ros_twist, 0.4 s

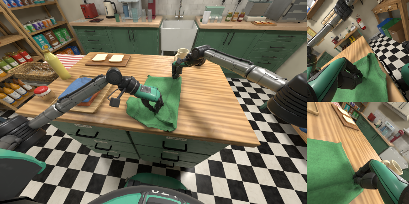R 682 -39 923, 4 3 -100, 79 61 5, 0, tips 16 47 124, 24 55 127, 4 47 124, -13 50 122, -29 51 110. L 401 52 934, 3 -18 -98, -11 98 -18, 0, tips 15 -41 125, 23 -54 127, 5 -51 125, -13 -50 122, -28 -51 109. Base. Head 9 43. Camera 128 13 1308, 64 11 -76, 15 -99 -2

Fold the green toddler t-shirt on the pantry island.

right_twist: {linear: {x: 0.001, y: -0.001, z: -0.002}, angular: {x: 0.02, y: 0.00, z: 0.00}}
right_gripper: {position: 0.035}
right_thumb: {thumb_x: -0.006, thumb_y: -0.086, thumb_z: 0.014}
right_index: {index_x: 0.000, index_y: 0.062, index_z: 0.005}
right_middle: {middle_x: -0.001, middle_y: 0.051, middle_z: 0.001}
right_ring: {ring_x: 0.003, ring_y: 0.030, ring_z: -0.002}
right_little: {little_x: 0.004, little_y: 0.037, little_z: -0.002}
left_twist: {linear: {x: -0.001, y: -0.001, z: -0.009}, angular: {x: 0.10, y: 0.02, z: 0.00}}
left_gripper: {position: 0.034}
left_thumb: {thumb_x: -0.004, thumb_y: 0.080, thumb_z: 0.014}
left_index: {index_x: -0.003, index_y: -0.052, index_z: 0.000}
left_middle: {middle_x: -0.003, middle_y: -0.046, middle_z: 0.003}
left_ring: {ring_x: 0.002, ring_y: -0.028, ring_z: -0.002}
left_little: {little_x: 0.003, little_y: -0.032, little_z: -0.002}
cmd_vel: {linear: {x: 0.000, y: 0.000}, angular: {z: 0.000}}
head: {pan: 0.00, tilt: 0.00}
